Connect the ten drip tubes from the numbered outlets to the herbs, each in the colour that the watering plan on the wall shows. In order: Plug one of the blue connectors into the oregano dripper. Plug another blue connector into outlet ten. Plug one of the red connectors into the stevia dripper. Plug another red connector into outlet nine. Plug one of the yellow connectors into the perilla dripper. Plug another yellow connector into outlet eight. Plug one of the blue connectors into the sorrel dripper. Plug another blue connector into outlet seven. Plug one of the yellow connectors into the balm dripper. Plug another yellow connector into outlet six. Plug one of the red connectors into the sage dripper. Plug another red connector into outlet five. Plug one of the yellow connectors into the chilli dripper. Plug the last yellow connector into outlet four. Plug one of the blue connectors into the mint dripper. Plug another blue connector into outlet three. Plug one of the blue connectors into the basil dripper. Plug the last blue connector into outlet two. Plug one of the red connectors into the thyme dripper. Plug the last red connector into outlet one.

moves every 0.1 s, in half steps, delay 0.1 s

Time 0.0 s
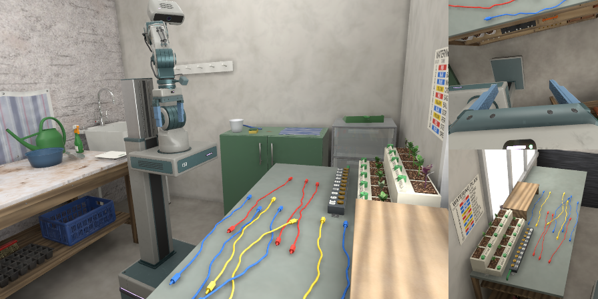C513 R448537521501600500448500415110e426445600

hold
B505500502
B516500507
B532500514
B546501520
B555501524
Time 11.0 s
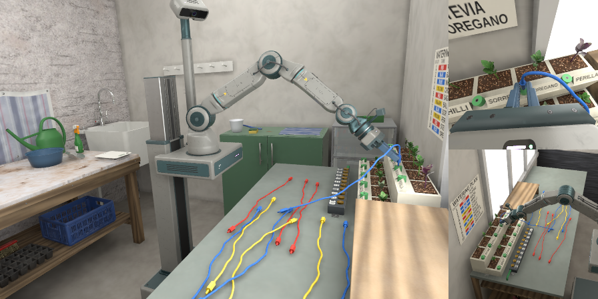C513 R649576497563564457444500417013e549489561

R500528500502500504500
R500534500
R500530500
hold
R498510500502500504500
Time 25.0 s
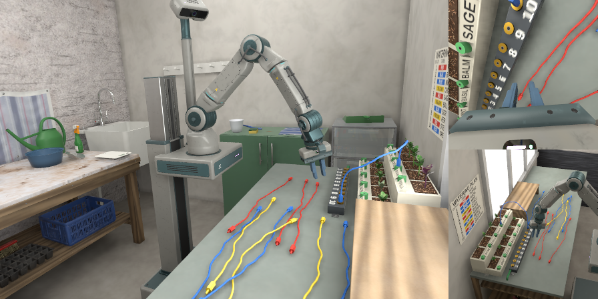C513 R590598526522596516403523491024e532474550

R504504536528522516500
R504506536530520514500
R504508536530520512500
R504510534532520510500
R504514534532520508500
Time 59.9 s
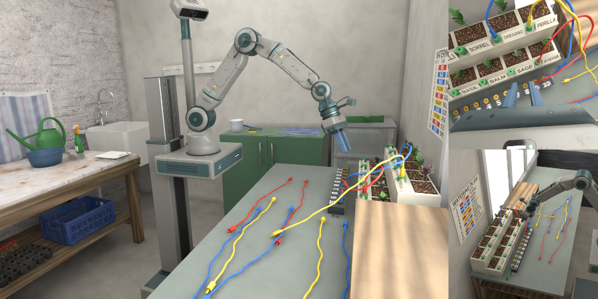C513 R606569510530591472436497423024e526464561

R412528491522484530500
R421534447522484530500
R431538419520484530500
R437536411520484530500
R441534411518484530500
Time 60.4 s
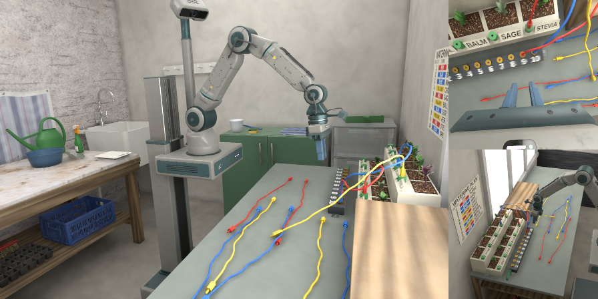C513 R585576506507599493448498415024e521465548

R441534411516484532500
R439534409514484532500
R441534409514486532500
R441534409514486532500
R441536411512486532500
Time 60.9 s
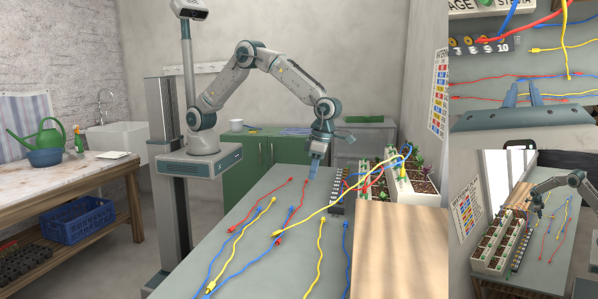C513 R569585482480598507461499408024e526481529

R439534411510490532500
R439534411510496532500
R441536409510500532500
R441540413510500532500
R449544428508500526500
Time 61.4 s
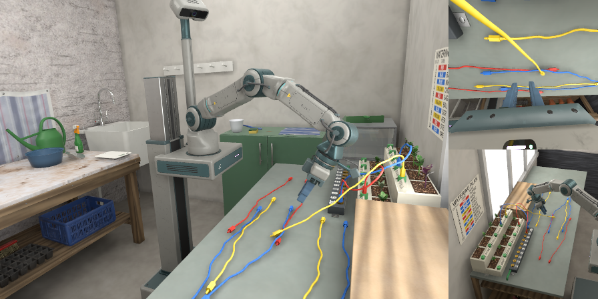C513 R553594459452586516468500405024e531508513

R455548442506500520500
R466550458502500512500
R474554478500500508500
R486544494
hold
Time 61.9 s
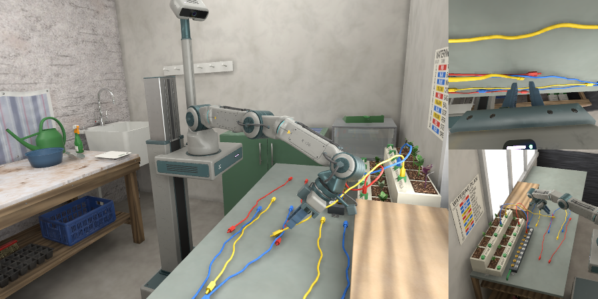C513 R543606446439577521468500405024e529542504

hold
hold
hold
R498502502500494494500
R492502506498486488500
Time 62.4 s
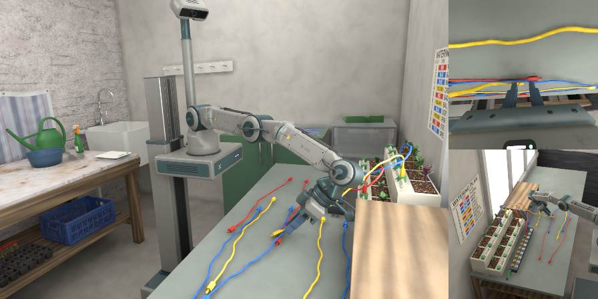C513 R542609446439577520468500405024e528544504

R488498510496478482500
R488500512496474478500
R488500510496470476500
R486502512498470476500
R486502512500470474500
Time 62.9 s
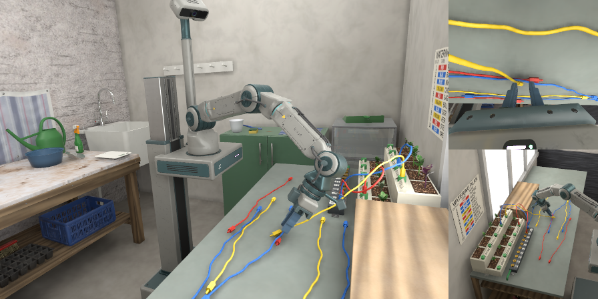C513 R539610448449586507487500401024e527515507

R486502510500470474500
R486504510500472476500
R488512510502478482500
R490520506502486488500
R496526502
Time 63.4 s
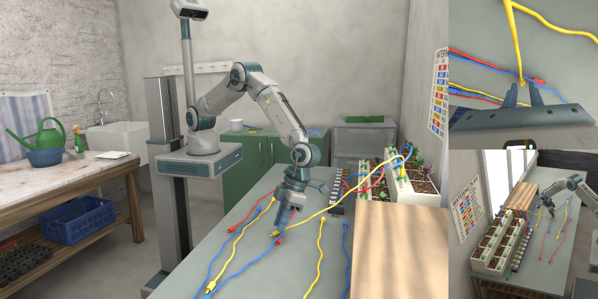C513 R536611450467594496512500401024e519498509

R498520502
hold
hold
R500502500500500500476
hold
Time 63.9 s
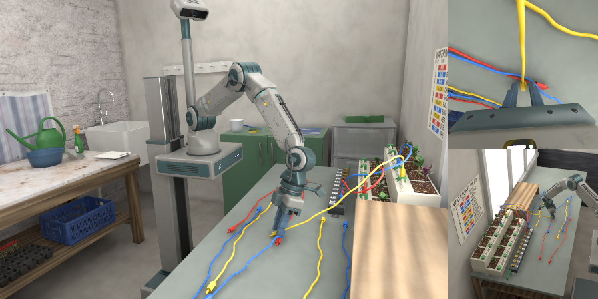C513 R535615451470595495514500401024e518499508

hold
hold
hold
hold
R502472502502504498500
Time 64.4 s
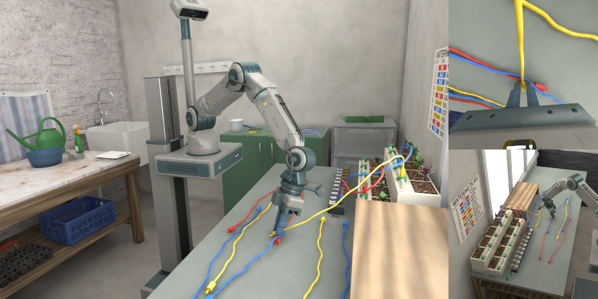C513 R535615451470595495515499401013e518499508

R506442508502508494500
R520428522502516484500
R534440538502522476500
R546458546502524470500
R552474552502524468500
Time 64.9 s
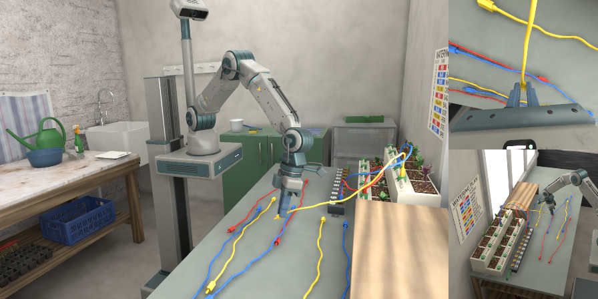C513 R540601456482598499502499400013e513489512

R555482555500524468500
R557486557498522468500
R557488557496522468500
R555490557496524468500
R555490555496524468500
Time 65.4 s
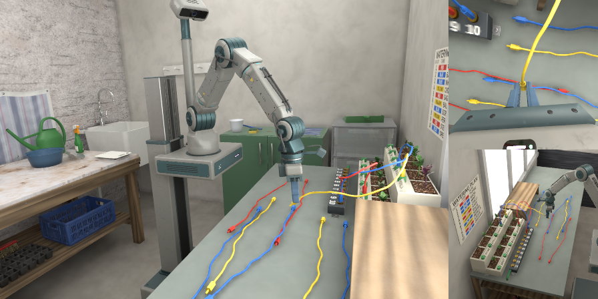C513 R555597470511599497481499402012e508478518

R555490555494522468500
R555488557490522470500
R557488559490522470500
R563488563488516466500
R565488565486508464500
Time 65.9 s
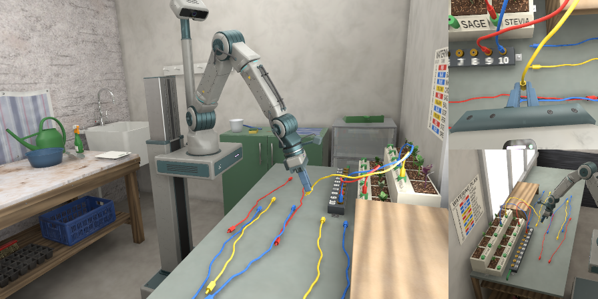C513 R570595485536592485461500408012e506471525

R567488569486504464500
R569486571486500464500
R571490569484500462500
R573494563484500462500
R580508551486500464500
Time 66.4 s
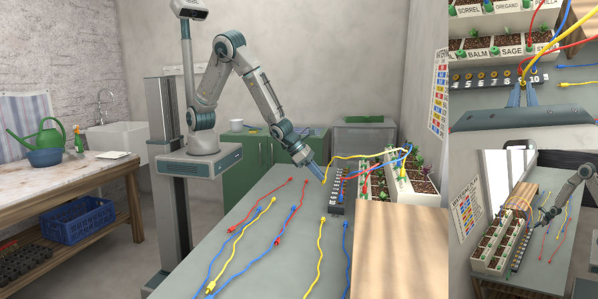C513 R587592503562573472459500409011e506472524

R584524535488498468500
R572534511492500478500
R552534494496500488500
R526522490498500496500
hold
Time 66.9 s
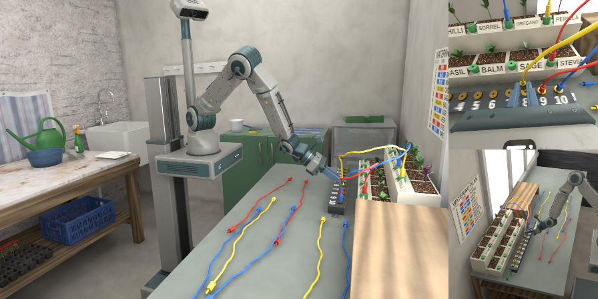C513 R605599508575557467459501409011e519487518

R500500500
hold
hold
hold
hold
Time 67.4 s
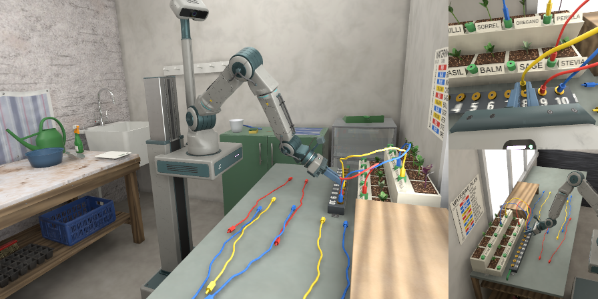C513 R605599507575557466459500409011e520488517

hold
R498506498
R496512498
R496516498
R498516498
R500520500
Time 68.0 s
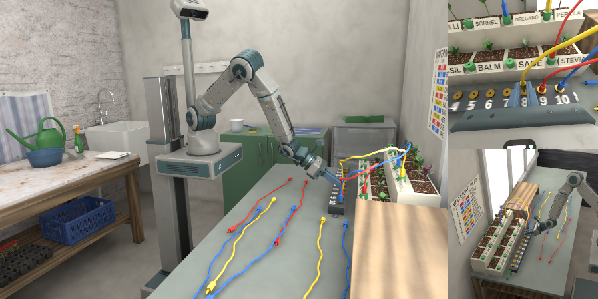C513 R605601507575557466459500409011e520490516

R500524500500500502500
R500528500
R500532500502500504500
R500530500
R500518500
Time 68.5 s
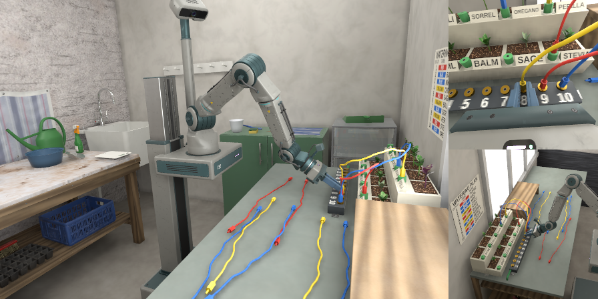C513 R605606507575556466459500409012e522494514

R498510500
R498502500502500504500
R498498500500500502500
R498496500500500500500
R498494500
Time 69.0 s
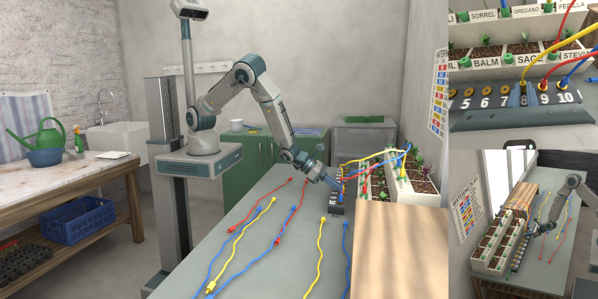C513 R605606507575557466459500409011e522494515

hold
hold
R498496500
R498498500500500500513
hold
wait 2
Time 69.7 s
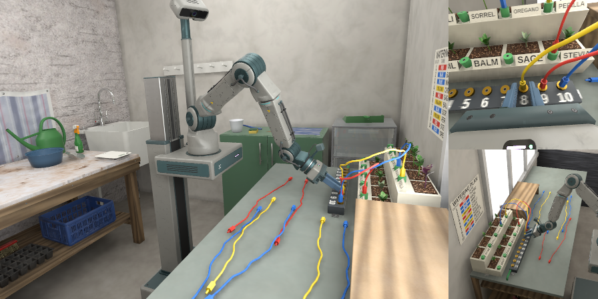C513 R604605507575557467459500409024e522493515

R496498500
R478480508
R456462514502502502500
R446456513508510512500
R448464504516518522500
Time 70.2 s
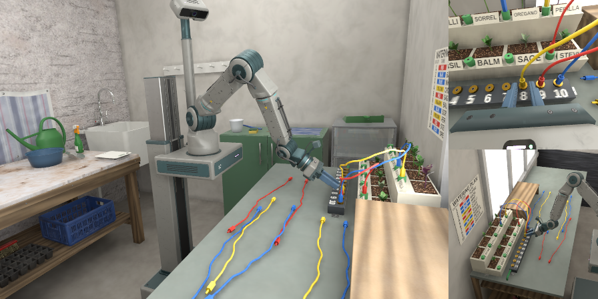C513 R600601508574558466459500409024e519489516

R456472496522520524500
R460478490524520524500
R462482484526520522500
R464484484528520520500
R462486482530520516500
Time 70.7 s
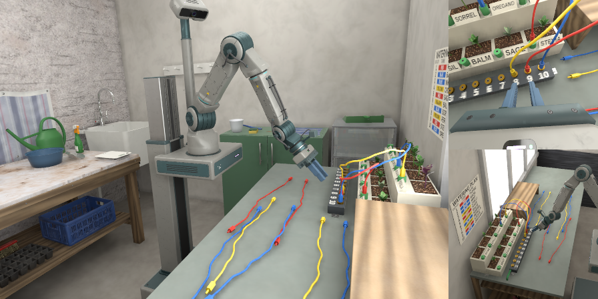C513 R588594507557576468443508418024e513472529

R464486478530520514500
R466486476532522512500
R468486476532522512500
R466488476530522510500
R466488478528524510500
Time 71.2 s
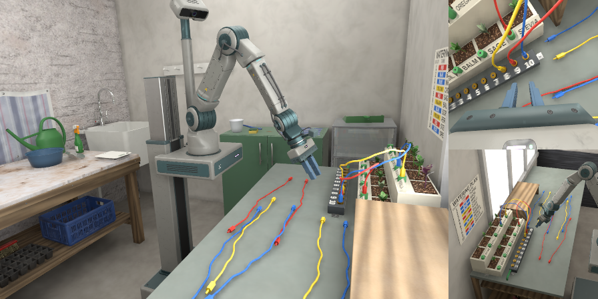C513 R579590502542589483428522434024e510465536

R466488476528526510500
R468490478528526510500
R466490476528526512500
R466490478526526512500
R468490478526526512500
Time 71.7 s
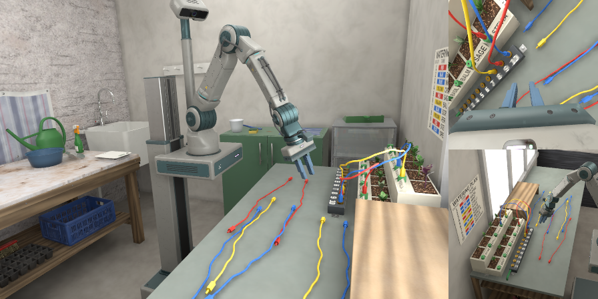C513 R570587496533594498414529459024e512464540

R468492478526526514500
R468492476526526514500
R466496478524524516500
R466504478526524516500
R470512480526524516500
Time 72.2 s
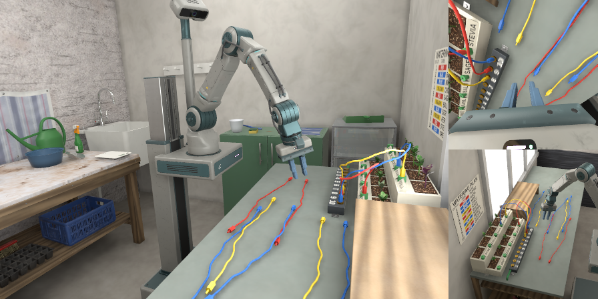C513 R562585491523596514404525487024e515467537

R472522482528524514500
R478528488528522514500
R484536490528522514500
R490540496530522512500
R494542500532522508500
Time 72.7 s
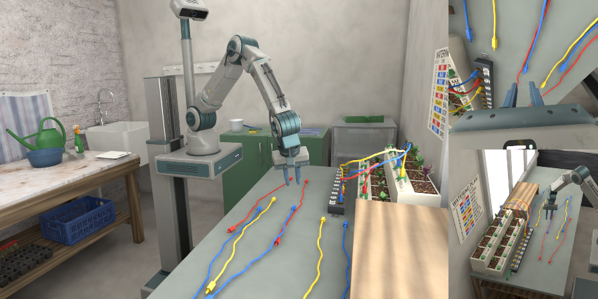C513 R555591487516593534401512512024e519477527

R498544502532522506500
R500546502530522502500
R500548504530520500500
R500550504522516500500
R502550504514510498500
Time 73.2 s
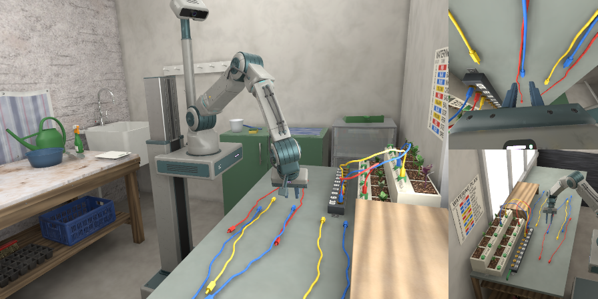C513 R554602487521581555406502533024e520493513

R502532504506504498500
hold
R500500500500500500500
hold
R500500502
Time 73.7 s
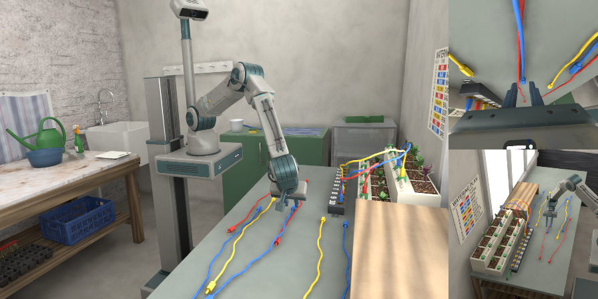C513 R555609488524577560407500537024e520500509

R504502518500502500500
R510506534
R510514538
R508518530
R504518516
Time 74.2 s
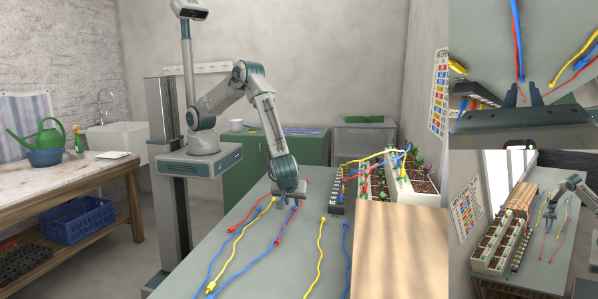C513 R556611493524577560407500538024e521498511

R500516508
R490512506
R482506508
R484504506
R492508502
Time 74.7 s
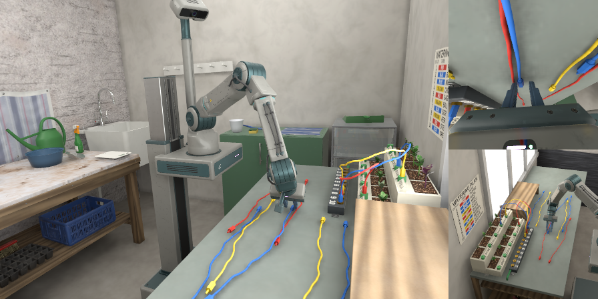C513 R555614496524577560408500538024e522499511

hold
hold
R500500500
R500500500500500500476
hold
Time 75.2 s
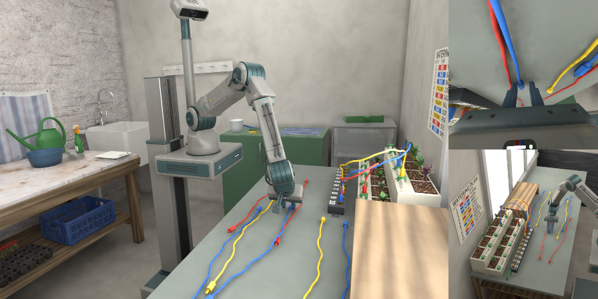C513 R554616496524577560407500538024e521499510

hold
hold
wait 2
R500468502
R500434506498498500500
R498410520492492502500
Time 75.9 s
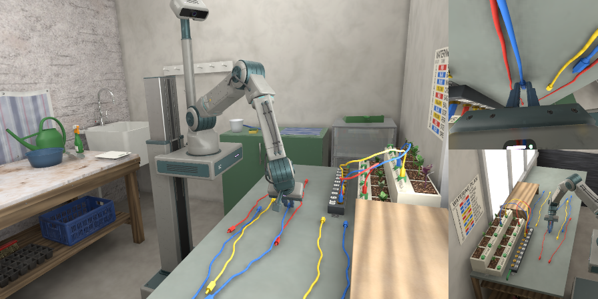C513 R554611497524577559408500538013e521498511

R496408542490486504500
R495422568484482506500e503410588
R493442590480478506500
R491460604478476506500
R491470608478476506500
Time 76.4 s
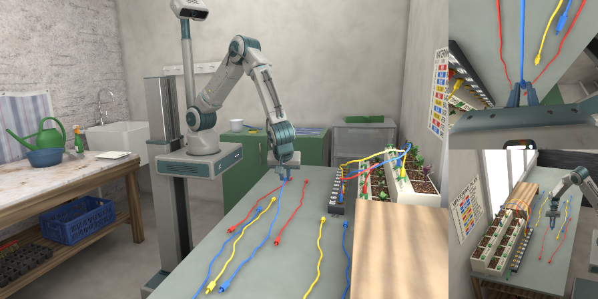C513 R553592512513585551403501524013e520476530

R491474606476476506500
R495476606476476504500
R503480608476476502500
R513484606476476500500
R525488604476476500500
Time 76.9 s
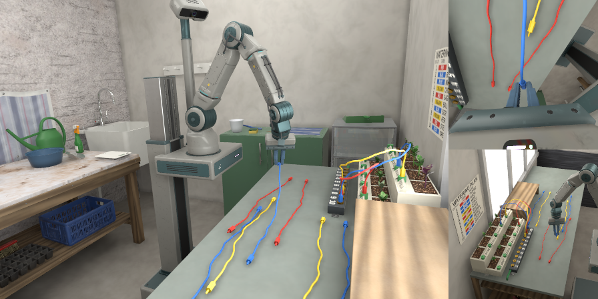C513 R553586541501594533400500503013e516460555

R533492602476476500500
R541496600476476498500
R547498598476478496500
R549498598478478494500
R551498600478478494500
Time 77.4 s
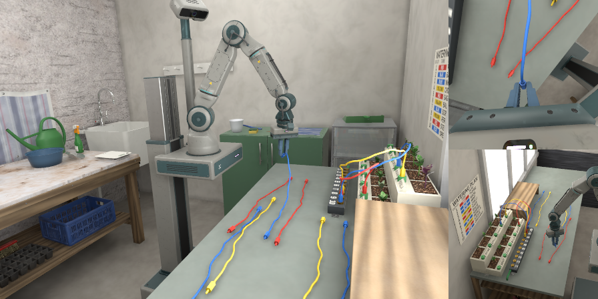C513 R563585567498599511402500482013e514455575

R551498598478476492500
R557498593476476492500
R573490573476476490500
R588482543476476490500
R598472495478476488500
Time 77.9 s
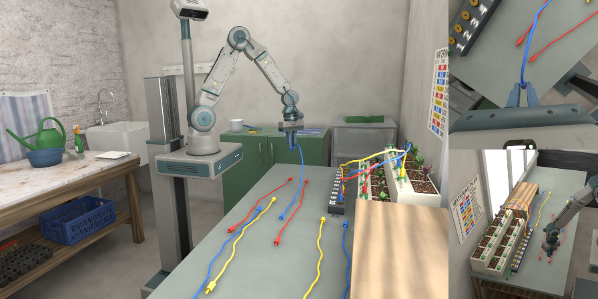C513 R579583590504599490408500462013e518458595

R598468455478474488500
R595464431478474486500
R593464425476474484500
R593466425478474482500
R593470423478474482500
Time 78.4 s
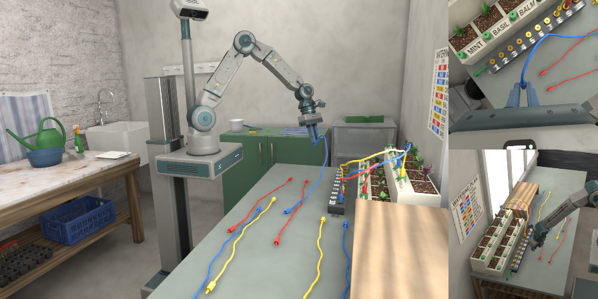C513 R604574577519594473419500442013e524463599

R593474419480476482500
R591480417480480480500
R589486415480486480500
R587490415480492480500
R589492413480496478500
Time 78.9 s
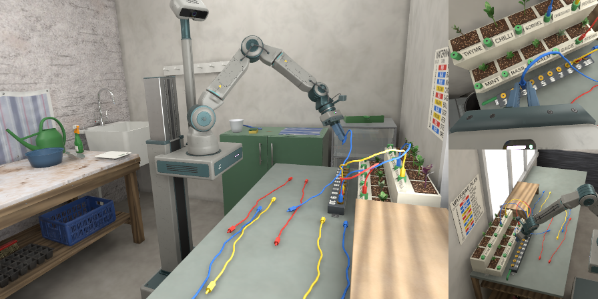C513 R628569556539583461430500429013e533469596

R589492413482500478500
R587492413482500480500
R585496413484500482500
R583510417488500484500
R575522423492500488500
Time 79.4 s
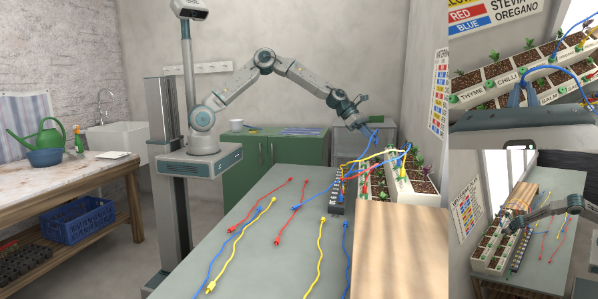C513 R650567534552569449430500428013e546483594

R557532441494500494500
R536532462
R516522482500500498500
hold
R500500498
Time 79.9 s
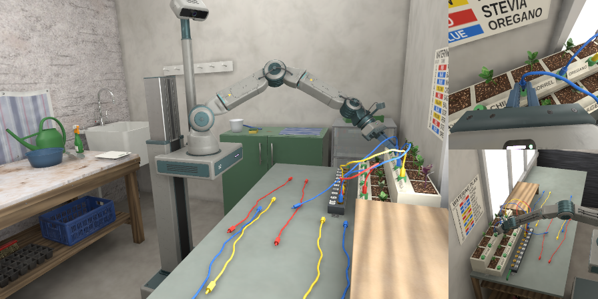C513 R661573523555565447430500428013e556497586

hold
hold
hold
hold
R498502502500500498500
